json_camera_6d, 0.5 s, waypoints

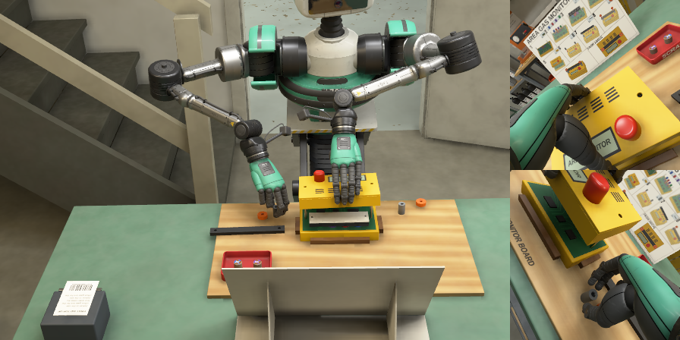R 56 100 1943, 7 86 51, 44 43 -78, 29, tips 15 25 124, 24 69 125, 6 69 126, -10 40 66, -21 39 60. L 213 47 1841, 5 89 45, 6 -45 89, 96, tips 15 20 119, 21 -113 120, 4 -111 122, -12 -111 120, -28 -105 102. Base. Camera 1151, -6 -85 -53
{"right": {"position": [0.056, 0.100, 1.943], "rotation": [0.893, -0.285, 0.349, 0.444, 0.432, -0.785], "gripper": 0.029, "thumb": [0.015, 0.025, 0.124], "index": [0.024, 0.069, 0.125], "middle": [0.006, 0.069, 0.126], "ring": [-0.010, 0.040, 0.066], "little": [-0.021, 0.039, 0.060]}, "left": {"position": [0.213, 0.047, 1.841], "rotation": [-0.997, 0.020, 0.079, 0.062, -0.448, 0.892], "gripper": 0.096, "thumb": [0.015, 0.020, 0.119], "index": [0.021, -0.113, 0.120], "middle": [0.004, -0.111, 0.122], "ring": [-0.012, -0.111, 0.120], "little": [-0.028, -0.105, 0.102]}, "base": [0.000, 0.000, 0.000]}

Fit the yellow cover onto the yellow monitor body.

{"right": {"position": [0.056, 0.100, 1.943], "rotation": [0.893, -0.285, 0.349, 0.444, 0.432, -0.785], "gripper": 0.029, "thumb": [0.015, 0.024, 0.124], "index": [0.024, 0.068, 0.126], "middle": [0.006, 0.069, 0.126], "ring": [-0.010, 0.041, 0.066], "little": [-0.021, 0.039, 0.060]}, "left": {"position": [0.212, 0.048, 1.836], "rotation": [-0.997, 0.019, 0.075, 0.054, -0.529, 0.847], "gripper": 0.096, "thumb": [0.012, 0.001, 0.124], "index": [0.021, -0.097, 0.125], "middle": [0.005, -0.102, 0.124], "ring": [-0.012, -0.106, 0.121], "little": [-0.028, -0.105, 0.102]}, "base": [0.000, 0.000, 0.000]}
